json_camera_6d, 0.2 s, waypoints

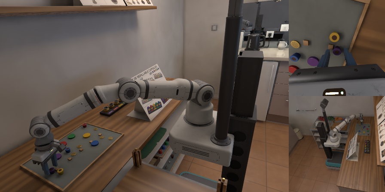R -416 321 810, -4 90 44, -24 41 -88, 40. Base. Camera 625, -8 -91 -40
{"arm": {"position": [-0.416, 0.321, 0.810], "rotation": [0.970, 0.138, -0.201, -0.240, 0.415, -0.878], "gripper": 0.040}, "base": [0.000, 0.000, 0.000]}

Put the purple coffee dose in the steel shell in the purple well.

{"arm": {"position": [-0.416, 0.321, 0.810], "rotation": [0.970, 0.138, -0.200, -0.240, 0.414, -0.878], "gripper": 0.020}, "base": [0.000, 0.000, 0.000]}
